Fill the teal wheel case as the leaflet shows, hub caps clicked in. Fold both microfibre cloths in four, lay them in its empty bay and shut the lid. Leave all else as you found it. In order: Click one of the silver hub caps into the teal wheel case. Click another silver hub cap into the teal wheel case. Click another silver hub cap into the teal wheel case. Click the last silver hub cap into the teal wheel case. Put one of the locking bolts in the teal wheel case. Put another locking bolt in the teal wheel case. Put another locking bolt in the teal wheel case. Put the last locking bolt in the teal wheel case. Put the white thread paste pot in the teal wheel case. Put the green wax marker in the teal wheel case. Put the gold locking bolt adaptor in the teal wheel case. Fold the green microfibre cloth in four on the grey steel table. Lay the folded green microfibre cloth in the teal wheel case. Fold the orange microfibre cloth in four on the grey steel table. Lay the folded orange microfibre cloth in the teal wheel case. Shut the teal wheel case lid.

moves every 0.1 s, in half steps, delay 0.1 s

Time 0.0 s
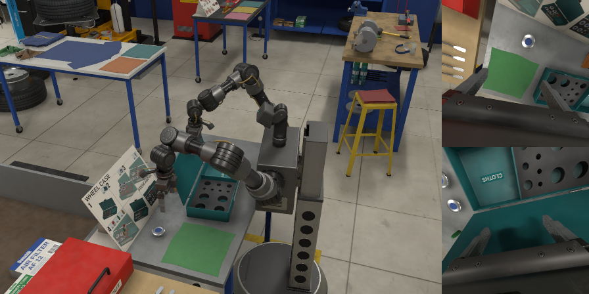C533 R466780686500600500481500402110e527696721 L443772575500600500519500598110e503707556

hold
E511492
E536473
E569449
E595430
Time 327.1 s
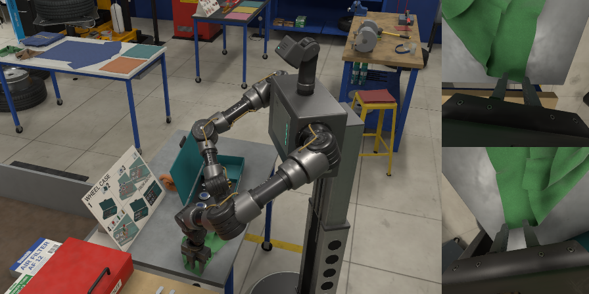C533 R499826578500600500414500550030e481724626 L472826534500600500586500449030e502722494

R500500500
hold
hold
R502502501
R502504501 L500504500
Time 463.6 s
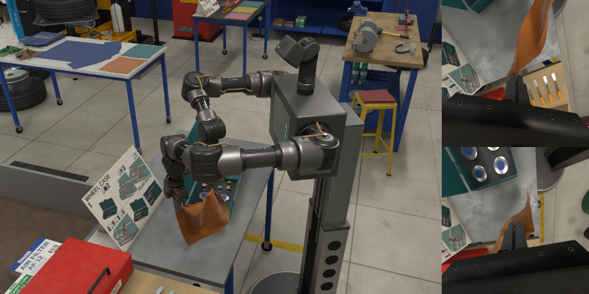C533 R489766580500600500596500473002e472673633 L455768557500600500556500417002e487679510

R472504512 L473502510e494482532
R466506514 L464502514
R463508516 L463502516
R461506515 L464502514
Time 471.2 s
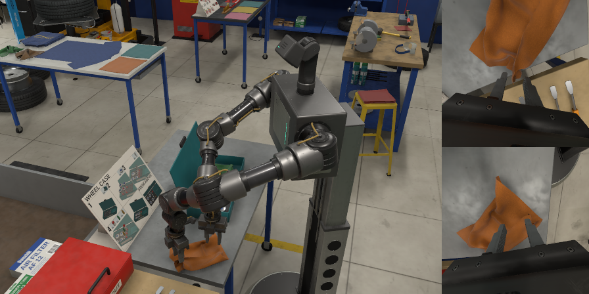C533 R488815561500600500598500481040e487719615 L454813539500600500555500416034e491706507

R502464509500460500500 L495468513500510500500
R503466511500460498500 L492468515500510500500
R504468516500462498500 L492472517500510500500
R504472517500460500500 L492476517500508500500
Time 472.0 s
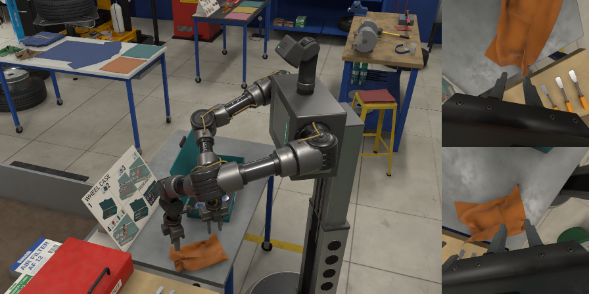C533 R490804566500600500593500537037e480709619 L451804544500600500542500409034e488699510

R502496511500460500500e493480502 L492496515500510500500
R503496511500460500500 L490498516500510500500
R502498515500460500500 L489498518500508500500
R502498515500462500497 L489498518500508500500
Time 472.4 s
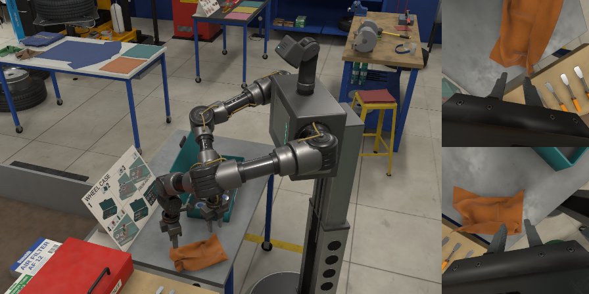C533 R490803568500600500578500562037e478705620 L449803548500600500536500407034e487699514

R502500517500462500497 L491500518500510500500
R502498515500462500497 L491500518500510500500
R502500517500460500500 L489500518500510500500
R502500515500460500500 L489500518500510500500
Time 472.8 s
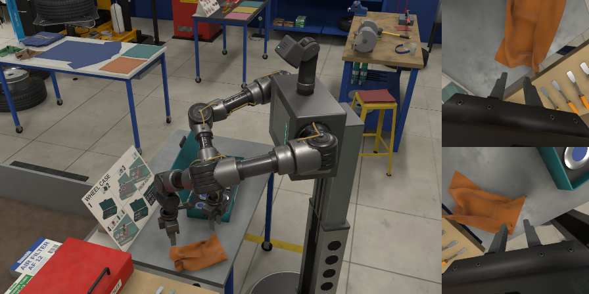C533 R490803571500600500561500579034e477703622 L447803551500600500530500405034e486699518

R502500515500460500500e495500511 L490500516500510500500
R503500513500462500500e494504515 L492500517500510500500
R503502513500460500500e495500511 L492502517500508500500
R503504513500460500500 L492504517500508500500
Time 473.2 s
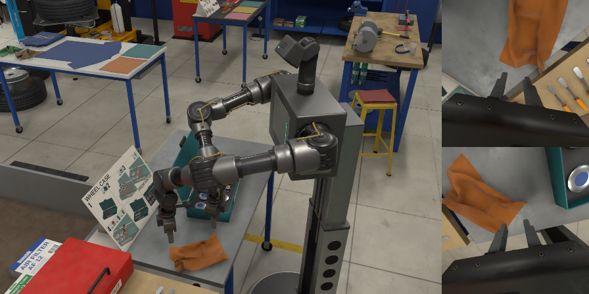C533 R491803575500600500533500595034e476702624 L445803555500600500523500403034e486699523

R502504511500460500500 L492502515500510502500
R502506511500462500500 L495506513500510500500
R501508513500462500500e497510512 L493508513500510500500
R502512515500460500500e496516517 L492514515500512500500
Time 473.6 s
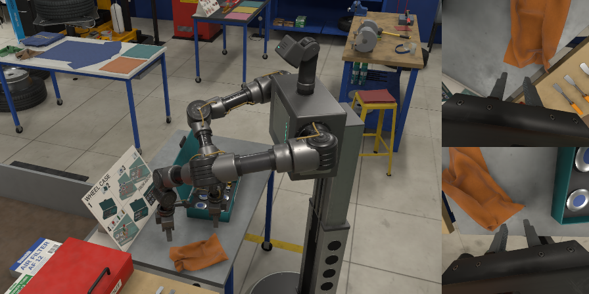C533 R491804577500600500504500600034e475701625 L443804558500600500516500401034e485700528

R501518515500460500500e500518508 L493518513500512500500
R500522510500460500500 L495524513500512500500
R498524508500464500500e503520505 L494522507500512502500
R501524506500468500500e502526509 L499524506500512500500e506526516
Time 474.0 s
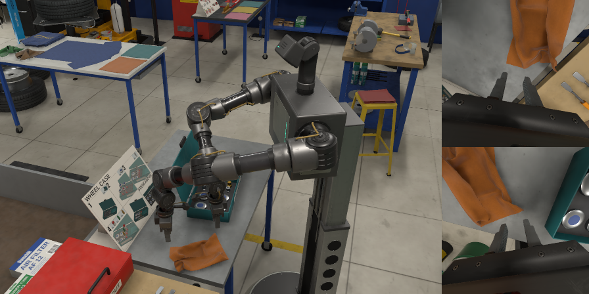C533 R491808580500600500476500597034e475704627 L442808561500600500507500400034e486703533

R501518504500474500500e502522507 L497518503500508500500e507526512
R500512502500480500500 L499514504500506500500e506520510
R500506502 Le503508503
hold
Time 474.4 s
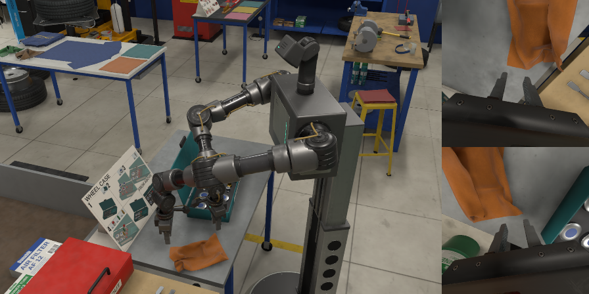C533 R491812580500600500459500591034e476708628 L442812561500600500502500400034e487708536

L500500500
hold
hold
hold
R500502500500492500500 L502502500
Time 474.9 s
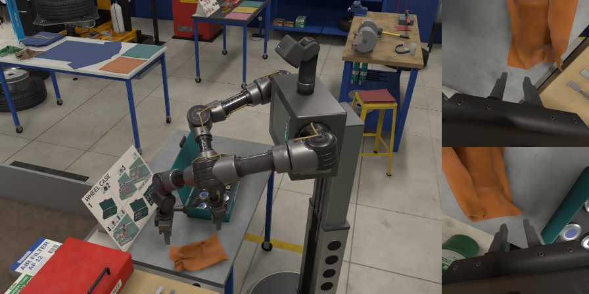C533 R491812581500600500459500591034e476708629 L442812561500600500501500400034e487708536

R498502501500482500500 L503504503
R497504503500470500500e500512508 L503506503
R497506505500464502503 L505508505500500500497
R499508506500462502500 L505510505
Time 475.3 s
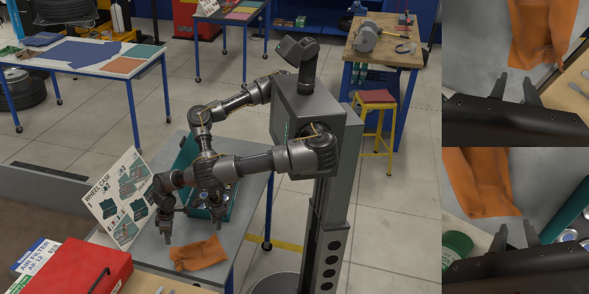C533 R491812581500600500449500586034e476709629 L442813562500600500502500400034e487709537

R497508505500462500500 L505510505
R497508505500462500500 L503508503
R497508505500462500500e499504506 L505508503
R497508503500462500500e499504506 L505508505
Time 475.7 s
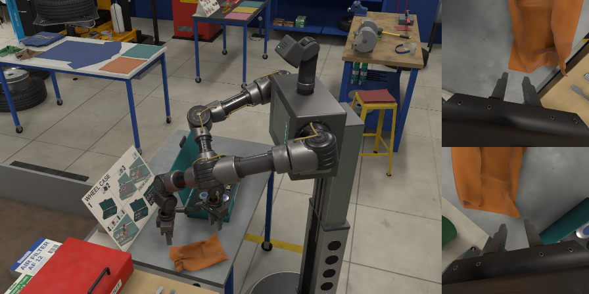C533 R490814582500600500427500568037e476709629 L443815563500600500501500400031e488711538

R497508503500462500500e501510506 L503510505
R497508503500460500500e501506504 L503510505
R499510504500462500500e502514509 L503510503
R497514503500462500500e502518509 L503516503
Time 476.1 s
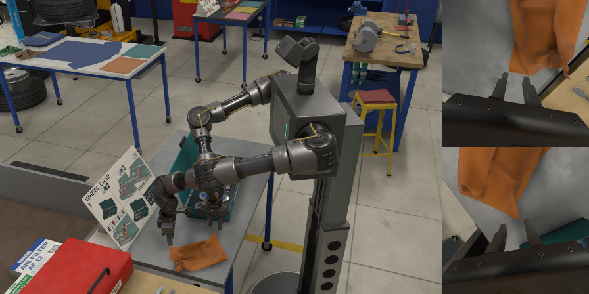C533 R490816583500600500411500545037e476710630 L444817564500600500502500400031e488712538

R497520503500462500500 L503522503
R499524504500464500500 L503524503
R500522500500466502500e508516500 L500522502e511526513
R500518500500474502500e505520505 L500518500e511524513
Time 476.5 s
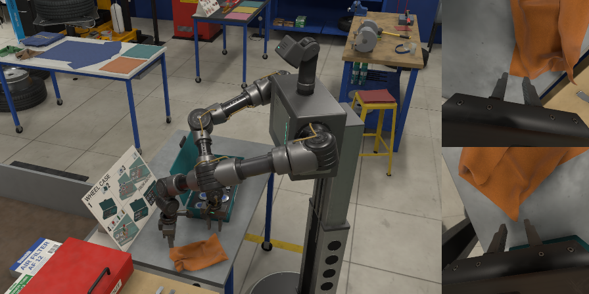C533 R489819584500600500403500523037e476713630 L444820564500600500501500400031e489715541

R500512500500482500500e504518507 L500512500e508516510
R500506500 L500506500e505506505
R500502500500496500500
hold
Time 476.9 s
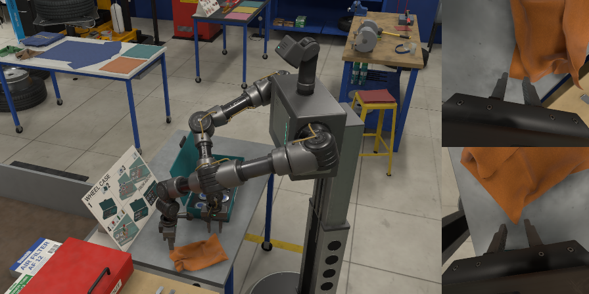C533 R489823583500600500400500506037e477717631 L444824564500600500501500400031e491719543

hold
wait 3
L500500498
hold
hold
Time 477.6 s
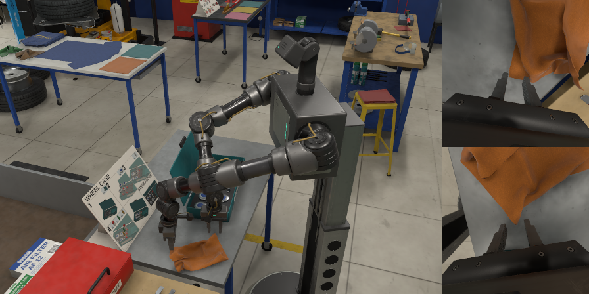C533 R489823583500600500400500505037e477716631 L444824564500600500501500400031e491719543

hold
R500504500 L500502502
R500510500 L501506502
R502516499 L501512502502498500500
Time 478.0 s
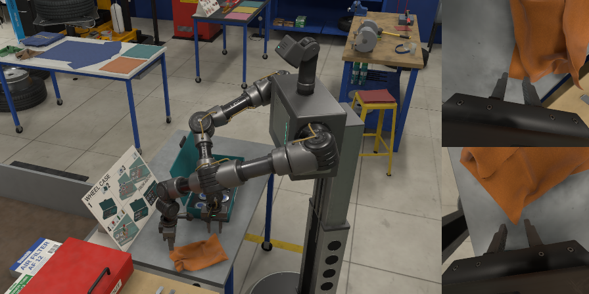C533 R489823583500600500400500505037e477717631 L444824564500600500502500400031e491719543

R502518499 L501514502
R500516498 L500512502
R498510500500502500500 L500506502
R500504500
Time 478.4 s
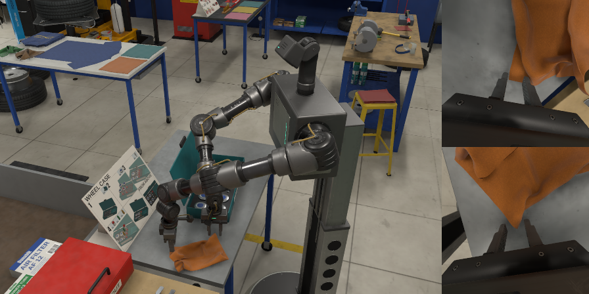C533 R489826583500600500400500505037e479719630 L444827564500600500503500400031e492722545

hold
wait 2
R500502500 L500502500
R500504500 L500506500
R502506500 L501508502
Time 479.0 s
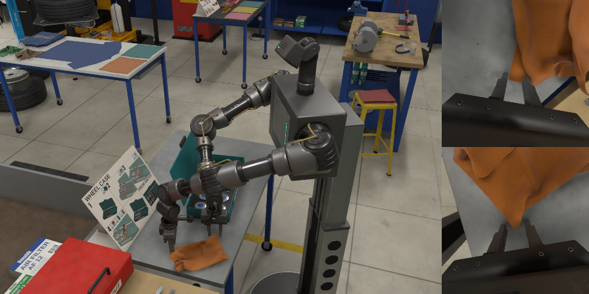C533 R489827583500600500400500506037e479720630 L444827564500600500502500400031e493722545

R502508500 L502506500
R500508500e504516509 L500506500
R500506500e505520512 L500506498
R500506500e504516509 L500508500
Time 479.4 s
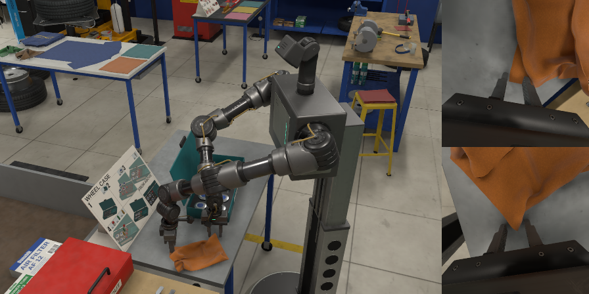C533 R489828583500600500400500506037e480722630 L444828565500600500502500400031e493724547

R500508502 L500506500
R500508500 L500508502
R500498500 L500500500
hold
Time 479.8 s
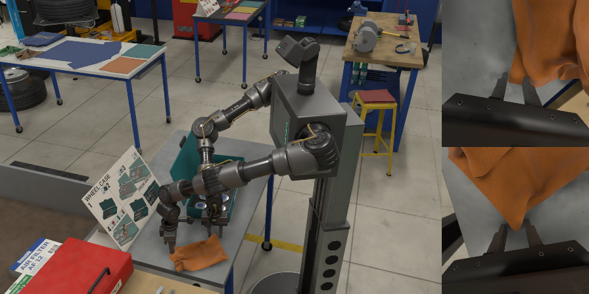C533 R489829583500600500400500506037e480724632 L444829564500600500502500400031e494725549

hold
hold
hold
hold
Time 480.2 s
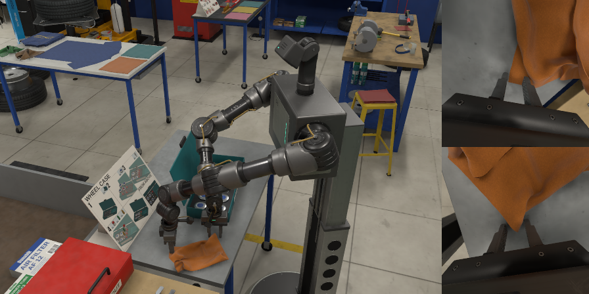C533 R489829583500600500400500506037e480724632 L444829564500600500502500400031e494724548

R498500500 L501502502
R498504500 L500504502
L500506500
R502506500
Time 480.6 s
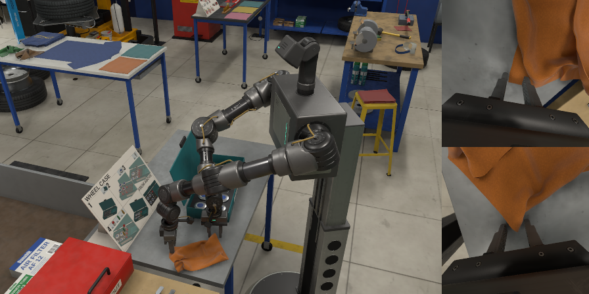C533 R489829583500600500400500506037e480724632 L444829565500600500502500400031e494725548

hold
hold
R500506500500500500496 L502506499500500500494
R500504500 L500506498
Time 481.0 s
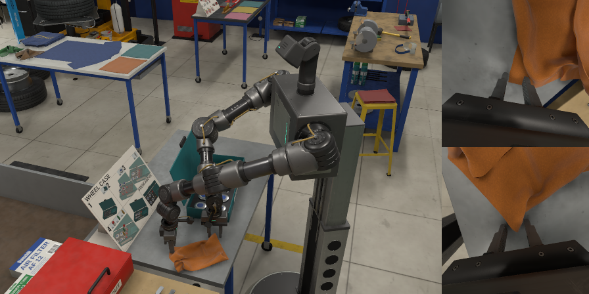C533 R489829583500600500400500506036e480724631 L444829565500600500502500400031e494725549

R500504500500500500489 L501506496502500499490
L501506496
R498504501498500500494 L501506494500500498496
R498504500 L501506494500500500500
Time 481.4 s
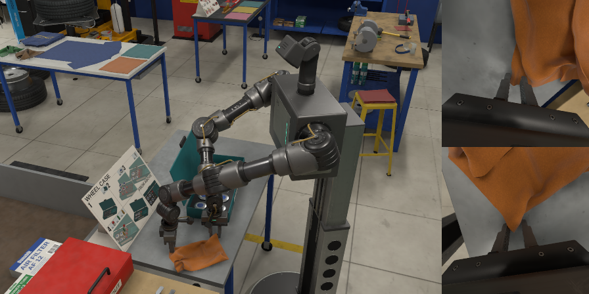C533 R489829583500600500400500506026e480724631 L444829564500600500502500400021e494725548

R498504500500500500494 L501506494500500500496
R500504502 L502506492
R500504502500500500495 L501506494500500498496
R498506500 L502506492
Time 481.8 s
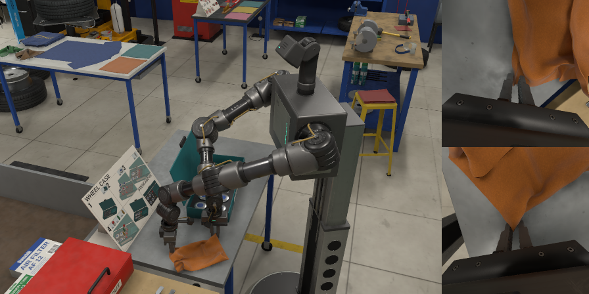C533 R489829583500600500400500506014e480724632 L444829563499600500502500400013e494725547

R498506500500500500495 L501506494500500500495
R498504501 L500506490
R497502497 L498502500
hold
